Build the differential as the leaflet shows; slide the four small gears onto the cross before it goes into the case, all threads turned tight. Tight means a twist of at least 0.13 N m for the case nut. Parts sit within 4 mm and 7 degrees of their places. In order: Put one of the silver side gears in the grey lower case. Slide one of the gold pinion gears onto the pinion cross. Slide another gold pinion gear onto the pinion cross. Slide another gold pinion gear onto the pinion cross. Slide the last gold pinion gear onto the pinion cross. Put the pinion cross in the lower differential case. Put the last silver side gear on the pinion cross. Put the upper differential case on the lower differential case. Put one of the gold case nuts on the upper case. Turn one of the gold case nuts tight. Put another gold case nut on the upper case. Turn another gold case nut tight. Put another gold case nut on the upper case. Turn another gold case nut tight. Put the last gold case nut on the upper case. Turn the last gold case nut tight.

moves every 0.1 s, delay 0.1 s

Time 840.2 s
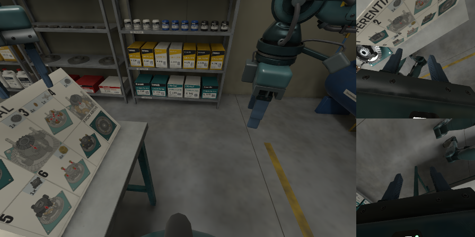C540 R545557321500600500465500406062e609505282 L428538317500600501579500561057e383500259

L464503507502500501500e486520496
L451504511502500502500
L444505513502500502500
L442505513502500502500
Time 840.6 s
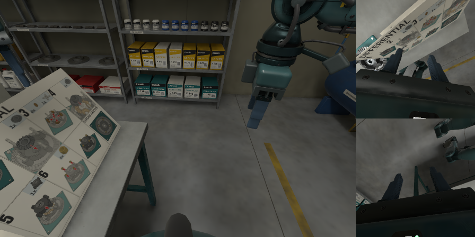C540 R545558321500600500465500406062e609506282 L408539322498600504579499561057e377509256

L442506512503500503500e492513492
L444508513503500503500e494510493
L448514513504500503500e494512495
L452523514504501504500
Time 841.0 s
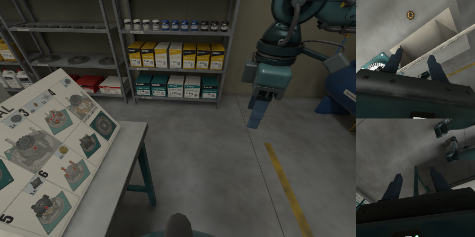C540 R545558321500600500465500406062e609506282 L387542327495600507579499561057e374513254

L458533514505501505500
L464541515506500505500
L468545515507500505500e492528494
L470548515507501506500
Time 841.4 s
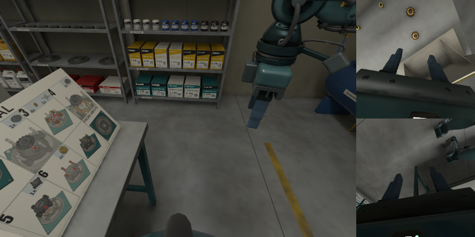C540 R545557321500600500465500406062e609505282 L367560334488598516579500561057e371524252

L471551515508501506500
L473551515508500506500
L475552515508500506500
L477552515509501507500
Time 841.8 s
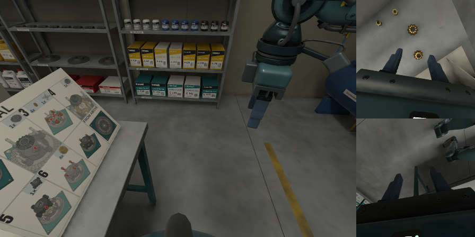C540 R545557321500600500465500406062e609505282 L355583340480594527580500560057e369532250

L477553515509501507500e499514502
L479551515509500506500e500514508
L484543515507500504500
L488533513504501502500
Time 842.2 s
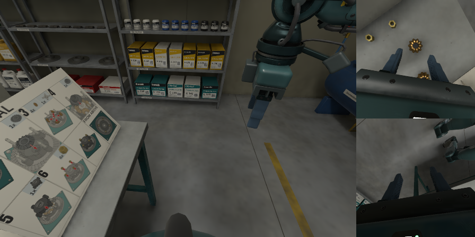C540 R545557321500600500465500406062e609505282 L345605346472588537580500560057e370537253

L494519508
hold
hold
hold
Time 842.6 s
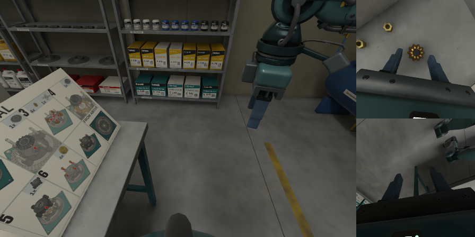C540 R545557321500600500465500406062e609505282 L344610348472588539580500560057e370538256

hold
hold
hold
hold
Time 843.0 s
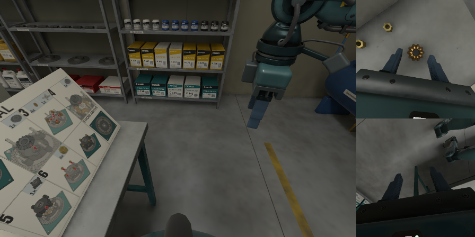C540 R545557321500600500465500406062e609505282 L344610348472588539580500560057e370538256

hold
hold
hold
hold
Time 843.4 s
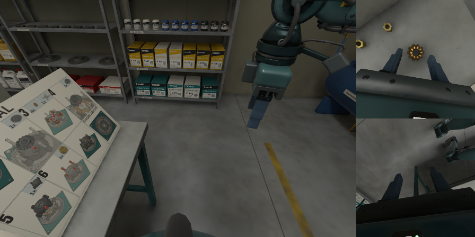C540 R545557321500600500465500406062e609505282 L344610348472588539580500560057e370538256

L499508504500500501500
L497515508
L496516508
L496512506501500500500
